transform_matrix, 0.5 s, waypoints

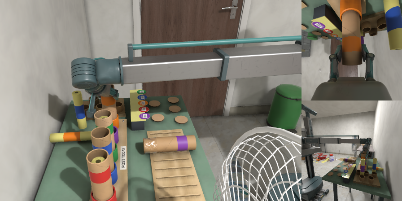R 1007 -62 159, -18 -69 -70, 97 -26 0, 51. Base. Camera 923 722 599, -8 -85 -51, -100 9 0
matrix: 0.180 0.967 -0.183 1.007 0.677 -0.257 -0.689 -0.062 -0.713 0.001 -0.701 0.159; gripper: 0.051
base: 0.000 0.000 0.000

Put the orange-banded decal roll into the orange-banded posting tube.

matrix: 0.184 0.965 -0.188 1.007 0.677 -0.263 -0.688 -0.062 -0.713 0.000 -0.701 0.162; gripper: 0.064
base: -0.001 0.000 0.000
